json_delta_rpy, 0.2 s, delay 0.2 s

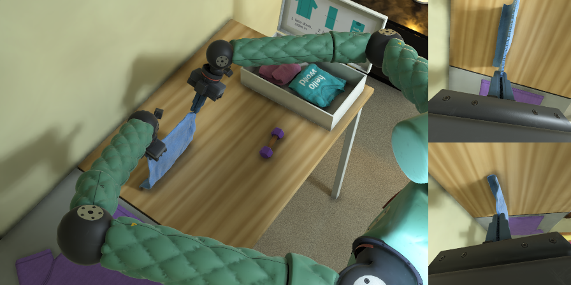R 862 -112 208, 11 50 -86, -98 -7 -17, 2. L 847 112 211, 17 -13 -98, -98 -7 -17, 3. Base. Camera 0 697 1670, 40 -42 -81, -75 -66 -4

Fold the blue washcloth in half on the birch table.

{"right": {"position": {"x": -20.5, "y": -1.4, "z": -12.9}, "rotation": {"roll": -0.2, "pitch": -1.1, "yaw": 0.0}, "grip": 0.00}, "left": {"position": {"x": -21.5, "y": -1.1, "z": -12.7}, "rotation": {"roll": 0.4, "pitch": -1.2, "yaw": -0.2}, "grip": 0.01}}
